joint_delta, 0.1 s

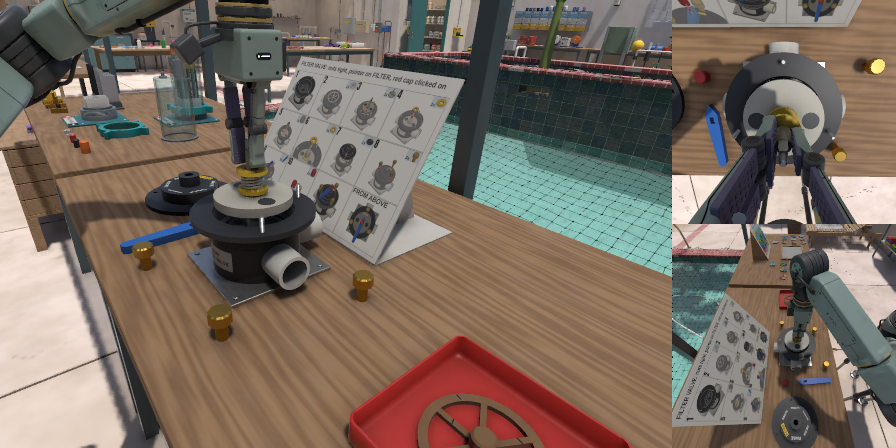R joints -59 113 61 103 60 111 124, 631 7 175, 0 1 -100, 0 -100 -1, 14. Torso joints 567. Camera 395 -466 331, 56 69 -45, 79 -62 3

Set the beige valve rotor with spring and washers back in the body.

R499498500501502501505494
